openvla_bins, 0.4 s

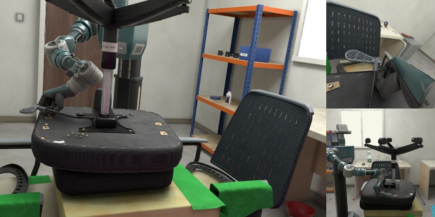R -420 32 1200, -28 96 -9, -94 -25 23, 0, tips 29 45 101, 19 52 107, 7 45 63, -10 42 56, -22 42 51. Camera 1144, 11 -97 -21

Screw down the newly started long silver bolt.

130 122 130 128 128 128 0 128 128 128 128 128 128 128 128 128 128 128 128 128 128 128
